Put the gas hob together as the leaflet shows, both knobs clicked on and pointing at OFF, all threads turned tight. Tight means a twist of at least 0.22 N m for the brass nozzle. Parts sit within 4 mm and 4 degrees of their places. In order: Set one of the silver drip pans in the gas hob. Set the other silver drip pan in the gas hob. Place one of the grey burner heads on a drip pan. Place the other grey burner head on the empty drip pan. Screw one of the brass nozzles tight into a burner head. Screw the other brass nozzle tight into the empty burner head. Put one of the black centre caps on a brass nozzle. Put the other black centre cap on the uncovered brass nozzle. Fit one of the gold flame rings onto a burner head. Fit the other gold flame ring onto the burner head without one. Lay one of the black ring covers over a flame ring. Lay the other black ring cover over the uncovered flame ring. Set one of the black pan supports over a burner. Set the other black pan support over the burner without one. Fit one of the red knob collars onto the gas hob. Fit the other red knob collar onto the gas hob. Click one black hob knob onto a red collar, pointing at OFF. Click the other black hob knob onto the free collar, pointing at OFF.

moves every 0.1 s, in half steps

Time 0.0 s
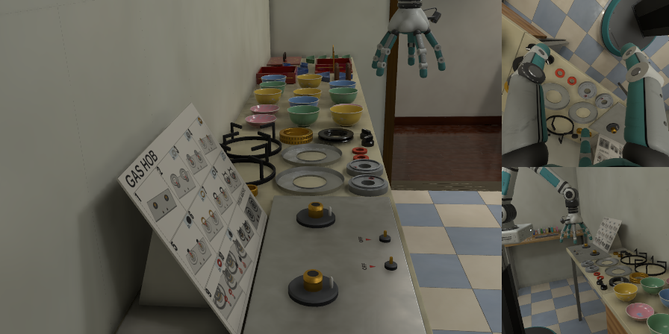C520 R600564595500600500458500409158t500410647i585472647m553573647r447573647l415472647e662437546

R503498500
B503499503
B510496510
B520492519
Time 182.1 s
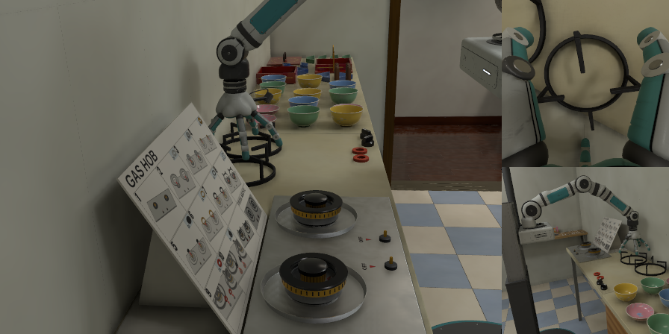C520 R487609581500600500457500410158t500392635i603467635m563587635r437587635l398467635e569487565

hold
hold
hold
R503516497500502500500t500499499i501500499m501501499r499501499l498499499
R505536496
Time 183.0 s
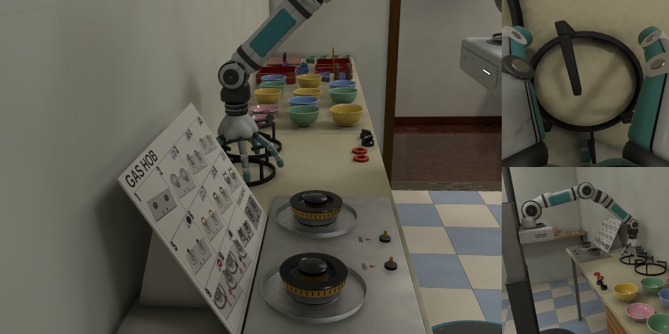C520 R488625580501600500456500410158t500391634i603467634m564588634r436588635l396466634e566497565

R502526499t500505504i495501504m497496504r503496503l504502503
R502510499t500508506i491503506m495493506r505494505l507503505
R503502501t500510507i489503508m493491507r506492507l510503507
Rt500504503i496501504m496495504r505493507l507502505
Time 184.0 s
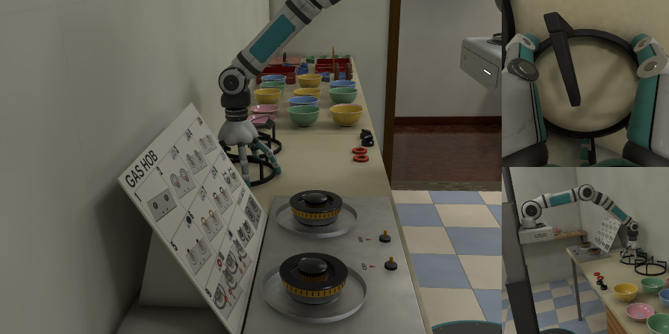C520 R488627580500600500456500410158t500399639i596469639m559581640r440581639l403469639e565500565

R504460500
R503434497r519476509
R511422489
R527430469
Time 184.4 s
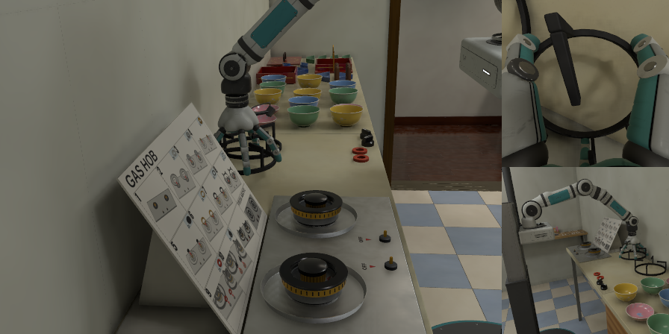C520 R489616579500600500456500410158t500399639i596469639m559581640r441581639l404469639e568490564

R545448444
R560468426
R565480418
R569490416
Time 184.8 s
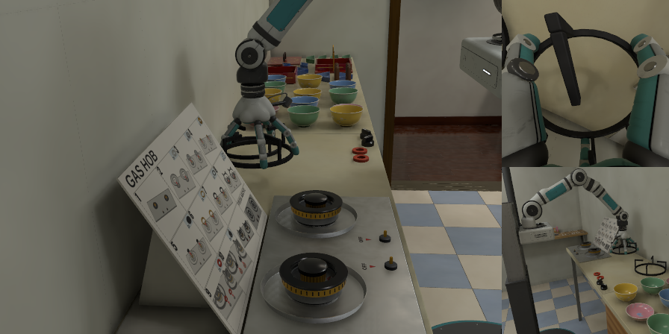C520 R500609564500600500456500410158t500399639i596469639m559581640r441581639l404469639e574475556

R566494415
R563494412
R560494409
R554496405
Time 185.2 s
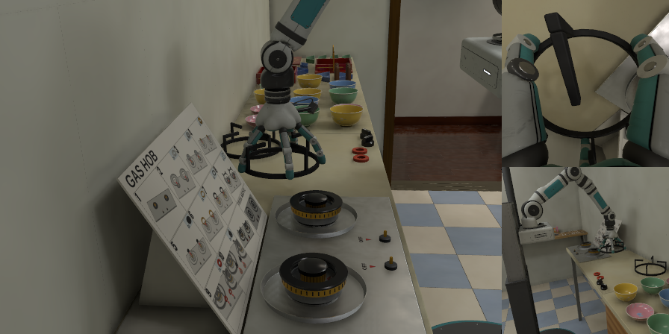C520 R514608544500600500456500410158t500399639i596469639m559581640r441581639l404469639e579466546

R547496403
R542496401
R537494400
R532494398
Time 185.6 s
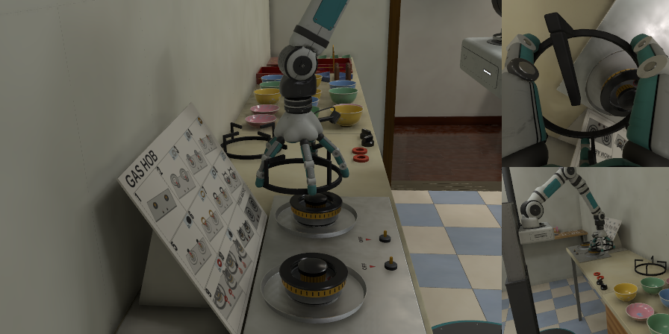C520 R523609521500600500456500410158t500399639i596469639m559581640r441581639l404469639e582463534

R525496396
R518496395
R513496394
R509494394
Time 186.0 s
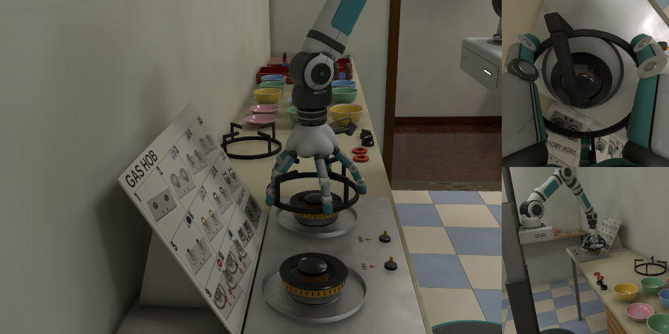C520 R527609497500600500456500410158t500399639i596469639m559581640r441581639l404469639e585465521

R505494393
R498494394
R494494393
R490496395i467509510r518476509l532509510
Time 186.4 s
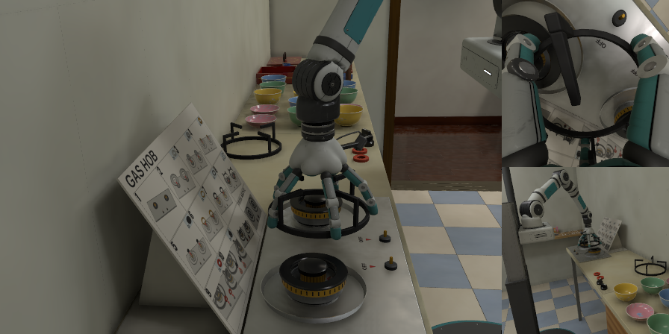C520 R527608473500600500456501410158t500399639i596469639m559581640r441581639l404469639e586471509

R486496396
R482494396
R480496396
R482500406
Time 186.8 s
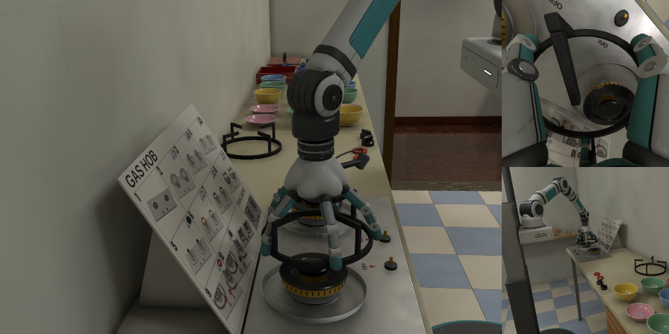C520 R523609449501600500456501410158t500399639i596469639m560581640r441581639l404469639e586483499

R485506420
R489518449
R495532476
R500540494
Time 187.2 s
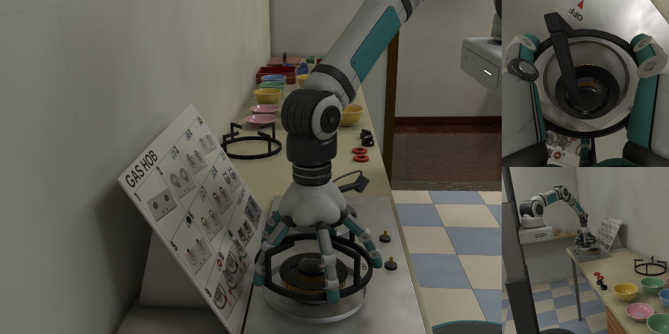C520 R520614437501600500456501410158t500399639i596469639m560581640r441581639l404469639e585496493

R502538499
R503524501
R503508503
hold
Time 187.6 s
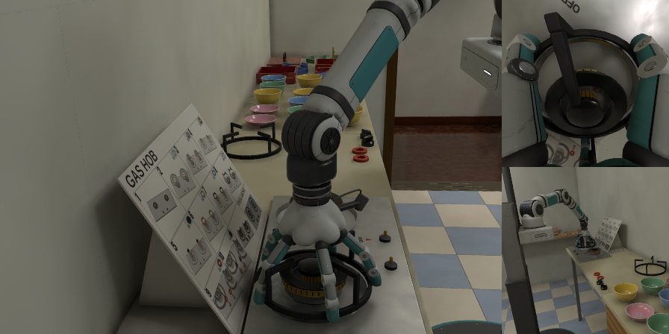C520 R520621436500600500456500410158t500399639i596469639m560581640r441581639l404469639e584501492

hold
R501494502
Rt501522508r518477509l531508510
hold
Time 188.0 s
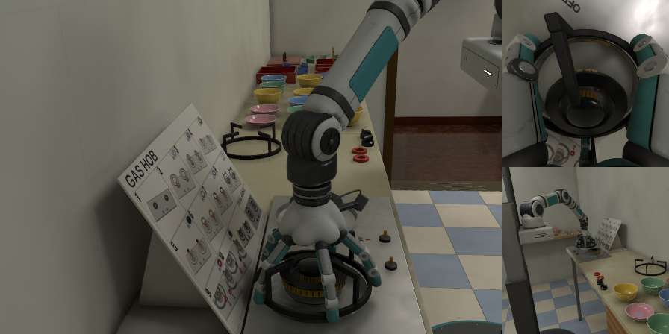C520 R520621436500600500456500410158t500399639i596469639m560581640r441581639l404469639e584501492

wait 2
R503496503
R503502503
R503506503
R503508501
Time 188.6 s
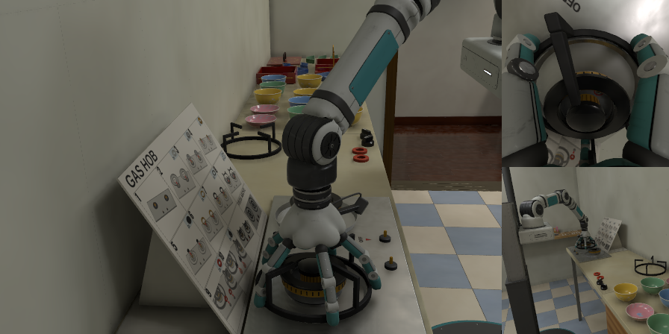C520 R520623436500600500456500410158t500399639i596469639m560581640r441581639l404469639e584502492

R503508501
R503504501
R503500501
hold
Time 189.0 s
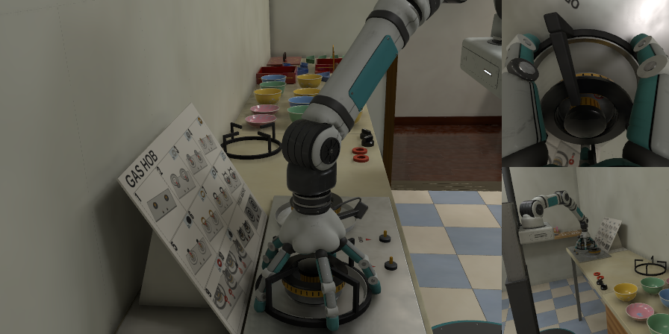C520 R520625436501600500456500410158t500399639i596469639m560581640r441581639l404469639e584504491

hold
R503500503t501517507i475507509m484479509r513483508l523505509
Rt500505503i492502504m495493504r504495503l508502504
Rt500499500i501500500m500501500r500501500l499500500
hold
Rt500500499i500500499m500500499r500500499l500500499
R503494501t500500499i500500499m500500499r500500499l500500499
R503478501t500498498i502499498m501502498r498502498l498499498
